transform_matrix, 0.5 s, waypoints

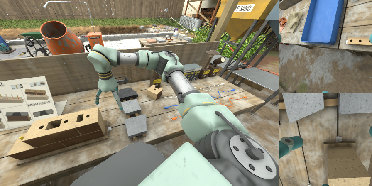R 482 -114 1002, 0 -1 -100, -66 75 -1, 125, tips 0 -48 146, 71 41 147, -71 41 147. L 372 571 1167, 67 47 -57, 37 -88 -29, 142, tips 0 82 146, 71 -41 147, -71 -41 147. Base. Head -33 41. Camera 89 -38 1375, 63 -41 -66, -55 -84 0
right matrix: -0.753 -0.658 0.003 0.482 -0.658 0.753 -0.008 -0.114 0.003 -0.008 -1.000 1.002; gripper: 0.125; thumb: 0.000 -0.048 0.146; index: 0.071 0.041 0.147; middle: -0.071 0.041 0.147
left matrix: 0.639 0.373 0.673 0.372 0.020 -0.882 0.470 0.571 0.769 -0.287 -0.571 1.167; gripper: 0.142; thumb: 0.000 0.082 0.146; index: 0.071 -0.041 0.147; middle: -0.071 -0.041 0.147
base: 0.000 0.000 0.000
head: -0.576 0.719

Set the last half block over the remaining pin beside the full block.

right matrix: -0.204 -0.979 0.004 0.495 -0.979 0.204 -0.003 -0.199 0.002 -0.005 -1.000 0.982; index: 0.071 0.040 0.147; middle: -0.071 0.040 0.147
left matrix: 0.640 0.373 0.672 0.371 0.021 -0.883 0.469 0.571 0.768 -0.286 -0.573 1.167; thumb: 0.000 0.083 0.146; index: 0.070 -0.041 0.147
head: -0.575 0.719
